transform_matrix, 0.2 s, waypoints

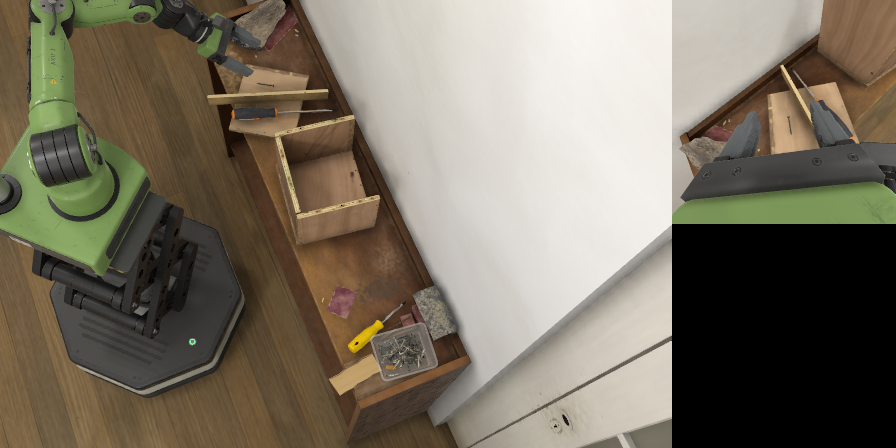R 496 -161 135, 16 -79 -60, -98 -19 -1, 70. Camera -420 -704 1834, 33 11 -94, 38 -93 3
matrix: 0.110 -0.982 0.156 0.496 -0.589 -0.191 -0.785 -0.161 0.801 -0.006 -0.599 0.135; gripper: 0.070

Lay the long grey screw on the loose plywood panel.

done
